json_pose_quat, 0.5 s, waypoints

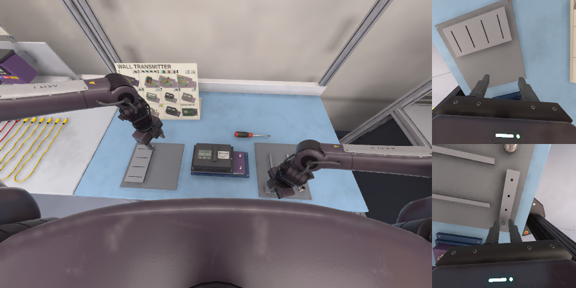R 266 -245 49, 0 0 -100, -98 -21 0, 20. L 447 264 135, 0 0 -100, 91 -41 0, 64. Base. Head 0 60. Camera 121 0 692, 49 0 -87, 0 -100 0
{"right": {"position": [0.266, -0.245, 0.049], "rotation": [0.002, 0.778, -0.629, 0.002], "gripper": 0.020}, "left": {"position": [0.447, 0.264, 0.135], "rotation": [0.002, 0.839, 0.543, -0.001], "gripper": 0.064}, "base": [0.000, 0.000, 0.000], "head": [0.001, 1.051]}

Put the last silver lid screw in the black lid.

{"right": {"position": [0.267, -0.245, 0.034], "rotation": [-0.002, 0.776, -0.631, 0.000]}, "left": {"rotation": [-0.002, 0.840, 0.543, 0.001]}}
